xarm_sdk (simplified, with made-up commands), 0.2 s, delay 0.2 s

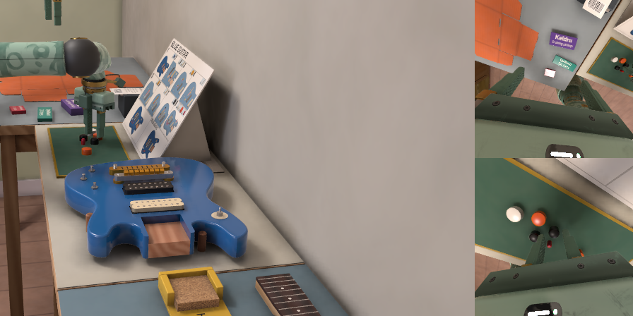R 505 -75 37, 0 0 -100, 49 -87 0, 34. L 489 320 292, 0 0 -100, 0 -100 0, 110. Base. Camera -8 -1820 627, 46 82 -34, 88 -47 7
right.set_servo_cartesian([505.1, -75.0, 36.9, -179.8, 0.2, 29.2])
right.set_gripper_position(264)
left.set_servo_cartesian([489.5, 319.8, 292.5, 180.0, 0.1, 0.1])
left.set_gripper_position(850)
base.move(0.0, 0.0, 0.0)

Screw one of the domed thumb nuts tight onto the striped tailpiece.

right.set_servo_cartesian([504.9, -75.2, 17.3, -179.8, 0.1, 29.7])
left.set_servo_cartesian([489.6, 319.7, 292.4, 180.0, 0.0, 0.1])
base.move(0.0, -0.1, 0.0)
